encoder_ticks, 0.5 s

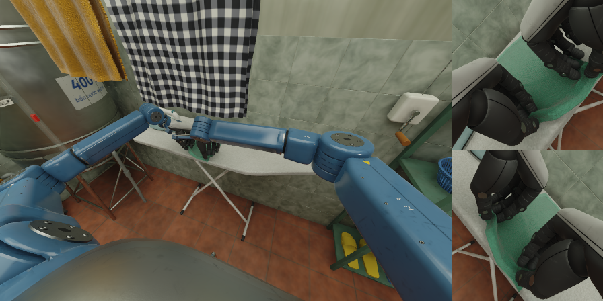R joints 83 -10 -94 81 -133 74 -103, 665 367 903, 2 1 -100, 93 36 2, 9, tips 21 48 176, 30 75 177, 6 80 177, -18 75 173, -39 78 155. L joints 20 67 -14 107 72 -64 -1, 688 493 902, 1 -1 -100, -93 38 -2, 3, tips 21 -52 176, 30 -79 178, 5 -73 179, -18 -71 173, -39 -74 155. Torso joints 338. Camera 135 36 1461, 70 28 -65, 37 -93 0
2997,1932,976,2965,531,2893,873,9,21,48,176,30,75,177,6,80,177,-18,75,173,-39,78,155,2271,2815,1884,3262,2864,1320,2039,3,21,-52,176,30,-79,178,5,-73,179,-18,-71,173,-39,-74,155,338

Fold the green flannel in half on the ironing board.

2995,1933,974,2965,526,2890,876,0,23,59,174,29,70,176,6,76,177,-18,71,173,-39,74,155,2271,2815,1883,3261,2863,1318,2039,0,22,-54,175,30,-80,178,6,-71,177,-18,-72,173,-39,-74,155,338
